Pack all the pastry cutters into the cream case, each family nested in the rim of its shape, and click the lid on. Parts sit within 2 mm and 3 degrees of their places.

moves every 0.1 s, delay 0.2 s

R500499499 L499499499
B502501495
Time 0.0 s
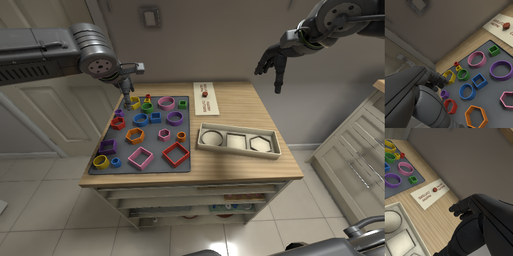C547 R549554347500600500478500598081t513490603i518589604m503590605r489590602l476588586e608509270 L449573351500600500522500402081t513510603i518411604m503410605r489410602l476412586e400522274 E488546

B508503484
R499500499 L500500499 B515505468
B523507453
B529509440
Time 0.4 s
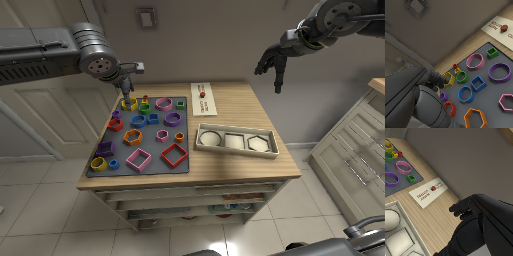C547 R552554347500600500481500598081t513490603i518589604m503590605r489590602l476588586e608509270 L452572354500600500519500402081t513510603i518411604m503410605r489410602l476412586e401522280 E488546

B533510432
B534510428
B534510428
B532509432
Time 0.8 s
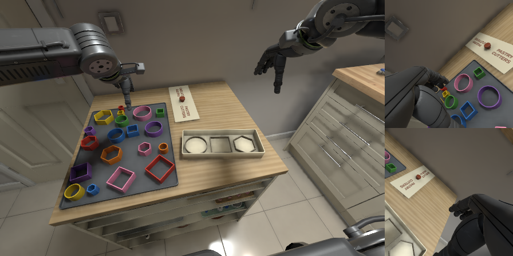C546 R556555349500600499485501599081t513490603i518589604m503590605r489590602l476588586e610509269 L457573360500600500515500401081t513510603i518411604m503410605r489410602l476412586e403522287 E488546

B528508441
B523507453
B516505467
B508503483
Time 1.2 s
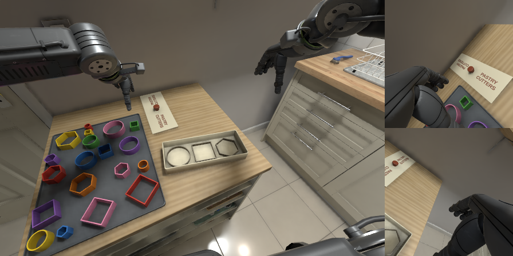C546 R554550346500600499482501598081t513490603i518589604m503590605r489590602l476588586e610505267 L454569355500600500518500402081t513510603i518411604m503410605r489410602l476412586e402517280 E488546

hold
hold
hold
hold
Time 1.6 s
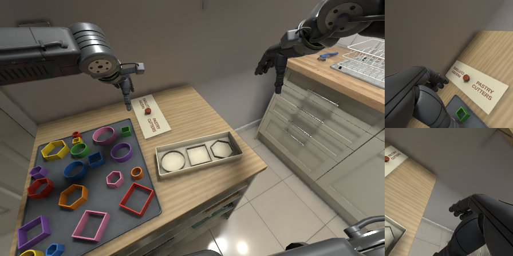C547 R548554344500600500479500598081t513490603i518589604m503590605r489590602l476588586e606509267 L448573350500600500521500402081t513510603i518411604m503410605r489410602l476412586e398522274 E488546

hold
hold
hold
hold
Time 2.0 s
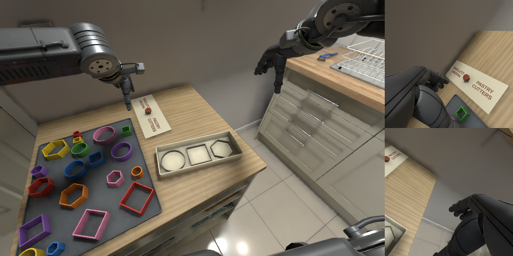C547 R550549344500600499479501598081t513490603i518589604m503590605r489590602l476588586e609504267 L450568349500600500521500402081t513510603i518411604m503410605r489410602l476412586e401517272 E488546

E504501
E524503
E555508
E585512
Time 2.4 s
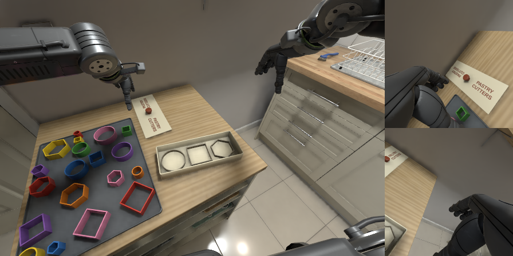C547 R551549344500600500479500598081t513490603i518589604m503590605r489590602l476588586e609504267 L451568349500600500521500402081t513510603i518411604m503410605r489410602l476412586e401517273 E489546

E601514
E596513
E569510
hold
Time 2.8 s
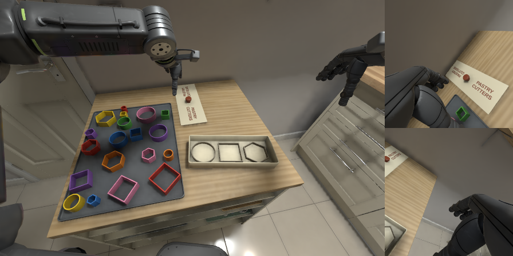C549 R582549326500600500508500600081t513490603i518589604m503590605r489590602l476588586e615504235 L488567360500600500492500400081t513510603i518411604m503410605r489410602l476412586e418516301 E511549

hold
hold
hold
hold
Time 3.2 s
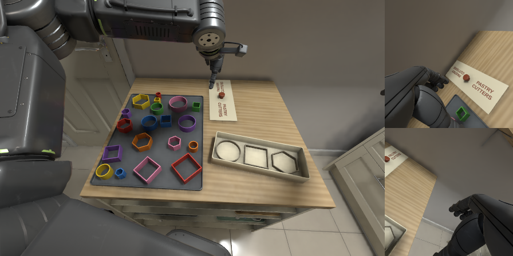C551 R601555309500600500531500595081t513490603i518589604m503590605r489590602l476588586e613509213 L517573364500600500469500405081t513510603i518411604m503410605r489410602l476412586e436522323 E518551

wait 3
Li501500500r500511501l500503502
Lm501500500r500539494l501520506
Li502500500m502500500r501551474l505547495
Lr502539459l506550470
Lr502517462l504530461
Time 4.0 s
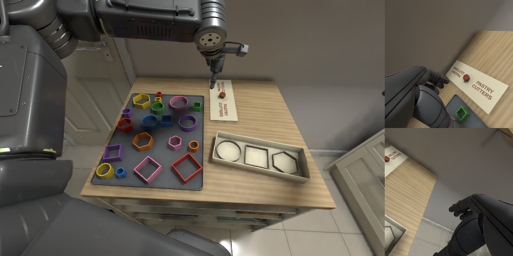C551 R602555309500600500531500595081t513490603i518589604m503590605r489590602l476588586e613509213 L518573364500600500469500405081t513510603i519411604m504410605r489438600l477426591e436522323 E518551

Lr500503479
Lr500501492l500499489
Lt500499500i500503501m500501500l500499495
L494499503500501500500t500494501i500509501m500507500
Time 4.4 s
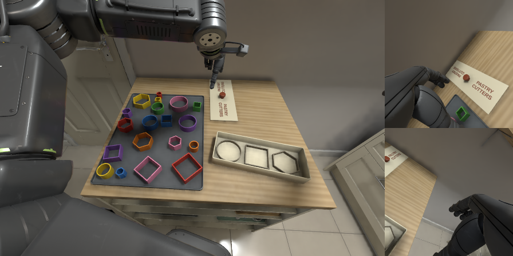C551 R602555309500600500531500595081t513490603i518589604m503590605r489590602l476588586e613509213 L518573364500600500469500405081t513511603i520411604m505410605r491466557l482468553e436522323 E518551

L487498508500502500500t500488501i500514501m500512500
L476502516500504500500t500485501i500512500m500512500
L466509523500506500500t500487500i500510500m500512500
L458518529500508500500t500488500i500510500m500512500
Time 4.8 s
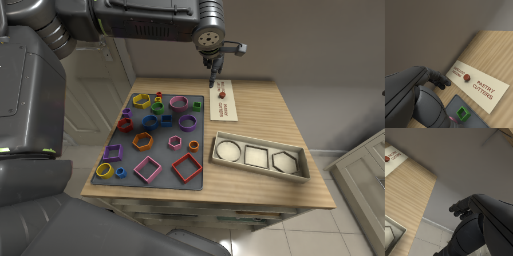C551 R602555309500600500531500595081t513490603i518589604m503590605r489590602l476588586e613509213 L516573365500600500467500405068t513502604i520423606m505420605r491467556l482467550e433523323 E518551

L453524533500508500500t500494500i500504500m500505500
L451528535500509500500t500495500i500504500m500505500
L451529535501509500500t500495500
L451531534501509500500t500501500i500501500m500501500
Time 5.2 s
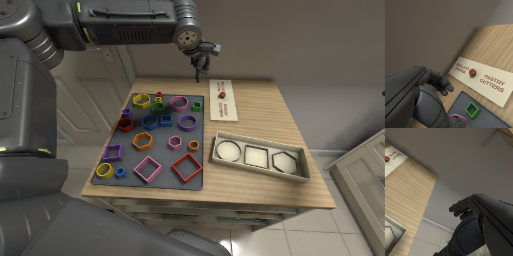C551 R602555309500600500531500595081t513490603i518589604m503590605r489590602l476588586e613509213 L503579375500600499460499409045t513489605i520433606m505431605r491467556l482467550e423531322 E518551

L452532534501508500500t500501500m500501500
L452533534500508500500t500501500m500501500
L452533534500508500500
L453534533500508500500i500501500
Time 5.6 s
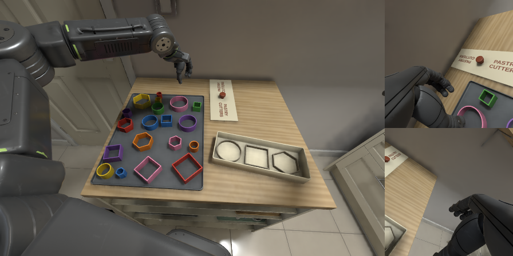C551 R602555309500600500531500595081t513490603i518589604m503590605r489590602l476588586e613509213 L487589387500600500450500413042t513488605i520434606m505433605r491467556l482467550e415540321 E518551

L453535533501508500500
L454536533501508500500
L454537532501508500500
L457537530501508500500
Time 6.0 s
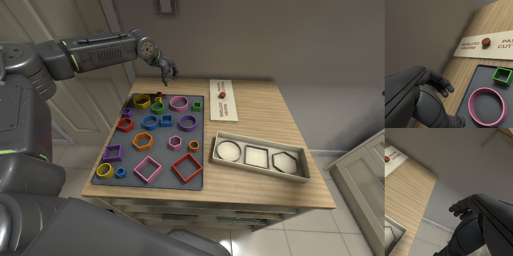C551 R602555309500600500531500595081t513490603i518589604m503590605r489590602l476588586e613509213 L472600398500600499443499418041t513488605i520435606m505434605r491467556l482467550e413548321 E518551

L460536528501508500500
L468532522501506500500
L476528516501504500500
L486519509
